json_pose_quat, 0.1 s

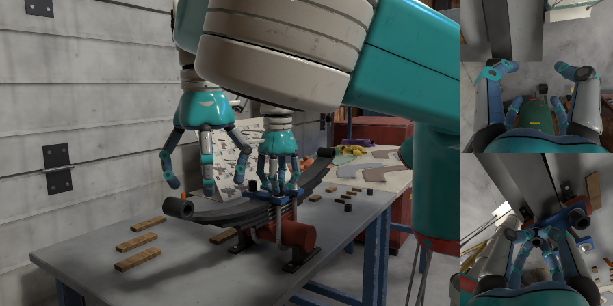R 391 91 172, 0 1 -100, 18 -98 -1, 13, tips 0 -13 122, 13 0 123, 0 14 122, -14 0 122. L 375 367 257, -1 -1 -100, -78 -63 1, 77, tips 0 45 123, 45 0 123, 0 -45 123, -45 0 123. Base. Camera 77 765 381, 54 -83 -17, -84 -54 -3
{"right": {"position": [0.391, 0.091, 0.172], "rotation": [0.003, -0.996, -0.091, 0.002], "gripper": 0.013, "thumb": [0.000, -0.013, 0.122], "index": [0.013, 0.000, 0.123], "middle": [0.000, 0.014, 0.122], "ring": [-0.014, 0.000, 0.122]}, "left": {"position": [0.375, 0.367, 0.257], "rotation": [0.004, 0.901, -0.433, -0.002], "gripper": 0.077, "thumb": [0.000, 0.045, 0.123], "index": [0.045, 0.000, 0.123], "middle": [0.000, -0.045, 0.123], "ring": [-0.045, 0.000, 0.123]}, "base": [0.000, 0.000, 0.000]}

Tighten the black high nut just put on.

{"right": {"position": [0.391, 0.090, 0.173], "rotation": [0.003, -0.988, 0.152, 0.002], "gripper": 0.000, "thumb": [0.000, 0.010, 0.107], "index": [-0.019, 0.000, 0.097], "middle": [0.000, -0.017, 0.098], "ring": [0.018, 0.000, 0.098]}, "left": {"position": [0.376, 0.367, 0.258], "rotation": [0.004, 0.901, -0.433, -0.001]}}
